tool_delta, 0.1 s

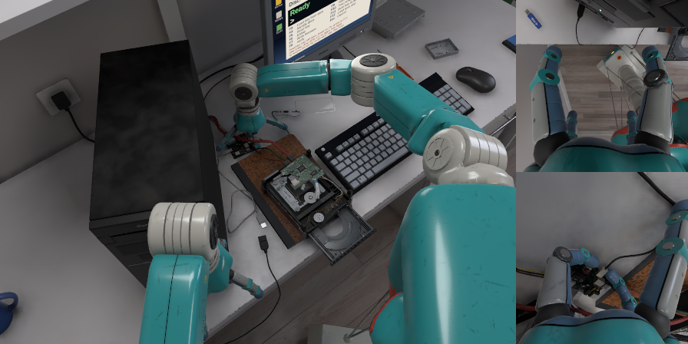R -78 934 696, 1 100 -4, 34 -4 -94, 16, tips 0 -14 111, 96 0 109, 0 16 112, -95 0 110. L -116 661 205, 0 100 0, 16 0 99, 126, tips 0 73 123, 73 0 123, 0 -73 123, -73 0 123. Camera 937, -6 84 53, 100 7 0

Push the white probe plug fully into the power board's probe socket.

R497501500501500499501t500500500i501500499m500501500r495500495 L500500500
